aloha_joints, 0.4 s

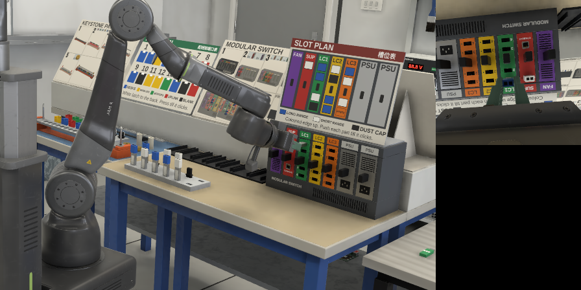R joints 53 24 89 87 38 -102, 515 -375 157, 92 -20 -34, 21 98 0, 18. Torso joints 286. Base. Camera -1108 -1046 574, 85 47 -24, 50 -86 7
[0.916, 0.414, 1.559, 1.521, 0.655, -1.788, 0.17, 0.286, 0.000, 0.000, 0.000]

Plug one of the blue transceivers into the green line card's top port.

[0.901, 0.430, 1.538, 1.521, 0.642, -1.780, 0.00, 0.286, 0.000, 0.000, 0.000]
